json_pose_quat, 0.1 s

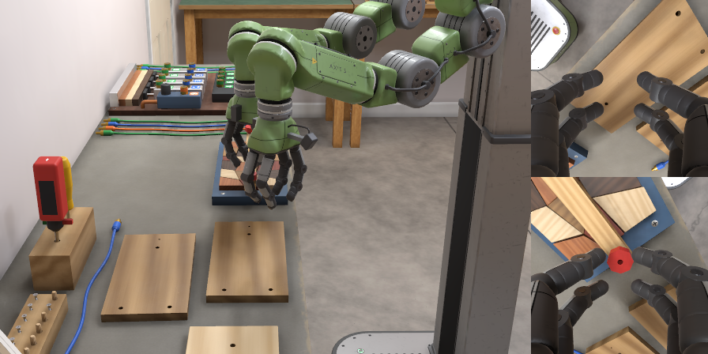R 453 129 101, 0 0 -100, -82 58 0, 24, tips 18 -20 147, 18 20 147, -18 20 147, -18 -20 147. L 403 391 140, 0 0 -100, 70 71 0, 32, tips 18 24 146, 18 -24 147, -18 -24 147, -18 24 147. Base. Camera 424 1557 679, 0 -92 -40, -100 0 0
{"right": {"position": [0.453, 0.129, 0.101], "rotation": [0.002, 0.459, -0.888, 0.001], "gripper": 0.024, "thumb": [0.018, -0.020, 0.147], "index": [0.018, 0.020, 0.147], "middle": [-0.018, 0.020, 0.147], "ring": [-0.018, -0.020, 0.147]}, "left": {"position": [0.403, 0.391, 0.140], "rotation": [0.002, 0.381, 0.925, 0.002], "gripper": 0.032, "thumb": [0.018, 0.024, 0.146], "index": [0.018, -0.024, 0.147], "middle": [-0.018, -0.024, 0.147], "ring": [-0.018, 0.024, 0.147]}, "base": [0.000, 0.000, 0.000]}

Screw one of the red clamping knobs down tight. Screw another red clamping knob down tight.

{"right": {"position": [0.452, 0.129, 0.098], "rotation": [0.001, 0.461, -0.887, -0.001]}, "left": {"gripper": 0.031}}
